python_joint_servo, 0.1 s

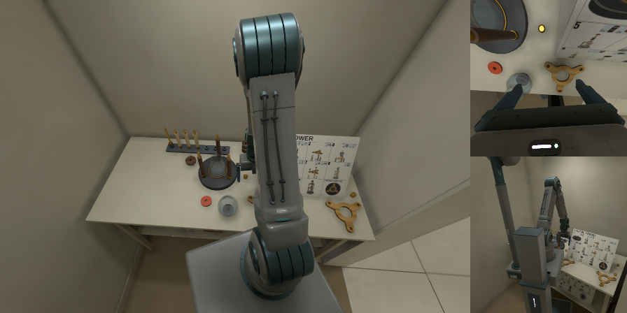R joints 5 30 -12 134 16 24 -17, 377 -89 174, -10 3 -99, -24 -97 -1, 110. Torso joints 597. Base. Head -19 52. Camera -6 125 861, 58 -21 -79, -33 -94 0
arm.servo_j([0.085, 0.517, -0.214, 2.345, 0.272, 0.410, -0.295])
arm.gripper.move(0.110)
torso.move(0.597)
base.move(0.000, 0.000, 0.000)
head.move(-0.338, 0.903)

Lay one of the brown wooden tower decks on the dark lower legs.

arm.servo_j([0.195, 0.619, -0.176, 2.385, 0.341, 0.314, -0.318])
